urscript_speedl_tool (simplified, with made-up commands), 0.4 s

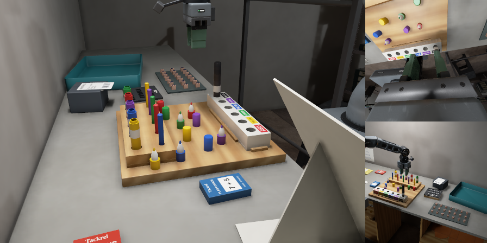R 35 145 840, 0 100 0, -21 -1 98, 36. Base. Camera 386, -1 42 91, 100 2 0

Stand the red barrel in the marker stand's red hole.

speedl(in_tool([0.205, -0.037, 0.080, 0.00, 0.00, -0.02]), a=5)
rq_move(158)
set_base([0.000, 0.000, 0.000])
